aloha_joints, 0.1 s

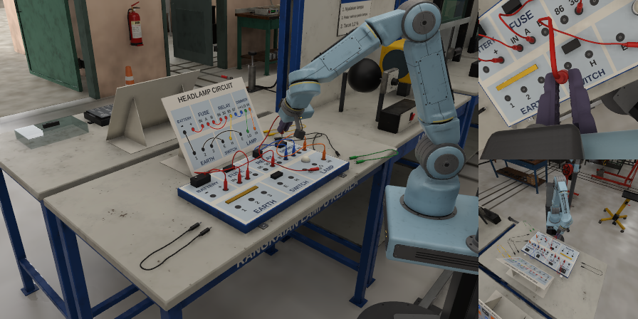R joints -10 15 6 113 -56 53 77, 532 39 198, 36 -37 -86, -72 -69 0, 10. Torso joints 515. Base. Camera 335 1231 666, 24 -87 -43, -96 -27 0
[-0.178, 0.254, 0.106, 1.975, -0.983, 0.920, 1.345, 0.15, 0.515, 0.000, 0.000, 0.000]

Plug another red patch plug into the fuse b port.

[-0.147, 0.372, 0.078, 1.883, -1.014, 0.834, 1.348, 0.00, 0.515, 0.000, 0.000, 0.000]
